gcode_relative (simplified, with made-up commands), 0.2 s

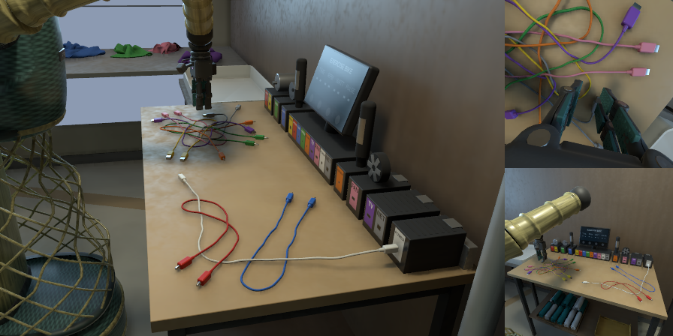R 605 78 65, 0 0 -100, -24 97 0, 34. Base. Camera 564 -1401 523, 13 89 -43, 99 -13 2

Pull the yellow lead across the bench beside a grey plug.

G91 G1 X0.4 Y-2.7 Z-9.6 A0.0 B0.0 C-2.9 S21.7
